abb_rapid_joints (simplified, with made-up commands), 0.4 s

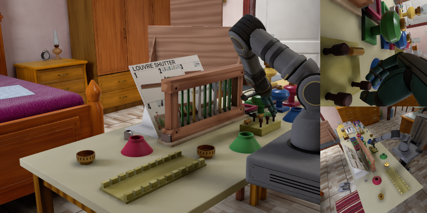R joints -9 52 -57 107 -1 18 28, 349 -368 67, -43 -20 -88, 44 -90 -1, 19, tips 12 24 104, 20 55 105, 5 55 105. Torso joints 521. Base. Camera -262 1008 479, 64 -72 -25, -75 -66 -3
MoveAbsJ [-8.7,51.7,-56.6,107.4,-1.2,18.3,28.3], v10, fine, tool0;
g_MoveTo 18.6;
Set_thumb [12.4,23.7,104.0];
Set_index [19.9,54.9,105.4];
Set_middle [5.2,54.9,105.2];
Set_torso [520.7];
Set_base [0.0,0.0,0.0];

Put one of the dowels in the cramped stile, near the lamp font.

MoveAbsJ [-8.5,52.0,-56.4,107.2,-1.1,18.1,28.4], v10, fine, tool0;
g_MoveTo 10.0;
Set_thumb [12.4,27.8,104.6];
Set_index [19.9,49.7,105.4];
Set_middle [5.2,49.7,105.3];
